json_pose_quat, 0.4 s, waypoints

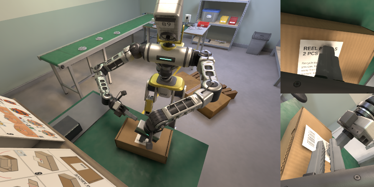R 481 -71 144, 27 95 -16, 49 1 87, 10. L 562 -4 96, 1 -35 -94, -1 -94 35, 0. Base. Camera 906 131 730, -70 -27 -66, -34 94 -3
{"right": {"position": [0.481, -0.071, 0.144], "rotation": [0.071, -0.286, -0.706, -0.644], "gripper": 0.010}, "left": {"position": [0.562, -0.004, 0.096], "rotation": [0.177, 0.984, -0.004, 0.005], "gripper": 0.000}, "base": [0.000, 0.000, 0.000]}

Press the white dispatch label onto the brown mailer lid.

{"right": {"position": [0.475, -0.097, 0.155], "gripper": 0.014}, "left": {"position": [0.548, -0.003, 0.104], "rotation": [0.174, 0.985, -0.003, 0.003]}}
